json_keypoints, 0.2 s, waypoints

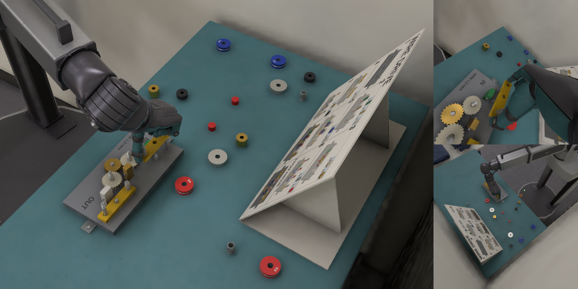R 675 8 78, 1 -4 -100, -16 99 -4, 56, tips 14 -5 123, 15 97 120, 7 33 70, -8 28 65, -17 31 56. Base. Camera 1211 -422 890, -41 48 -77, 75 66 1
{"arm": {"points": [674.5, 13.4, 197.7, 681.4, -28.9, 79.4, 669.6, 45.6, 76.2], "thumb": [14.3, -5.4, 122.5], "index": [15.2, 97.5, 120.4], "middle": [7.0, 32.7, 69.9], "ring": [-8.1, 28.4, 64.5], "little": [-17.1, 31.2, 56.5]}, "base": [0.0, 0.0, 0.000]}

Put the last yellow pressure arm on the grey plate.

{"arm": {"points": [674.1, 13.9, 193.1, 679.7, -20.9, 74.5, 670.4, 38.6, 71.9], "thumb": [14.6, 14.8, 123.8], "index": [15.9, 82.4, 122.9], "middle": [7.0, 32.9, 69.8], "ring": [-8.4, 28.5, 63.7], "little": [-16.7, 31.3, 57.3]}, "base": [0.0, 0.2, 0.000]}
